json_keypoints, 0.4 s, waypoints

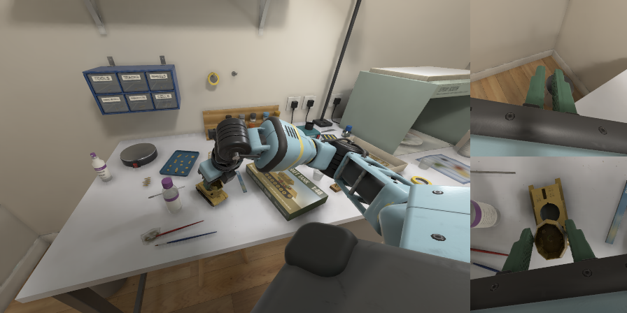R 530 -283 88, 45 -2 -89, -6 -100 0, 44. L 581 244 182, 86 30 -42, 33 -94 0, 11. Base. Head -45 35. Camera 214 -62 447, 58 -58 -57, -71 -71 0
{"right": {"points": [475.8, -280.2, 195.1, 531.6, -251.2, 88.1, 527.8, -315.2, 87.9]}, "left": {"points": [477.9, 208.1, 231.5, 586.1, 229.5, 181.7, 575.7, 259.0, 181.6]}, "base": [0.0, 0.0, 0.000], "head": [-0.785, 0.610]}

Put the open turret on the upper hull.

{"right": {"points": [509.7, -264.6, 177.4, 563.7, -257.1, 66.6, 560.4, -314.6, 76.5]}, "left": {"points": [477.6, 207.9, 230.8, 585.8, 229.2, 181.0, 575.4, 258.8, 180.9]}, "base": [0.1, 0.3, 0.000], "head": [-0.783, 0.611]}
